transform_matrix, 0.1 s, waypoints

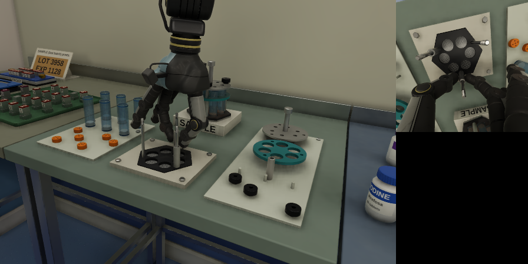R 461 -300 45, 0 7 -100, 48 88 6, 13, tips 0 -20 176, 30 104 173, 0 17 178, -30 104 173. Camera -119 -462 295, 91 18 -37, 21 -98 4
matrix: -0.879 0.477 0.004 0.461 0.476 0.877 0.068 -0.300 0.029 0.062 -0.998 0.045; gripper: 0.013; thumb: 0.000 -0.020 0.176; index: 0.030 0.104 0.173; middle: 0.000 0.017 0.178; ring: -0.030 0.104 0.173

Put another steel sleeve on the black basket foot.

matrix: -0.879 0.476 0.011 0.461 0.475 0.877 0.072 -0.299 0.025 0.069 -0.997 0.045; gripper: 0.024; thumb: 0.000 -0.025 0.176; index: 0.030 0.119 0.162; middle: 0.000 0.022 0.178; ring: -0.030 0.119 0.162
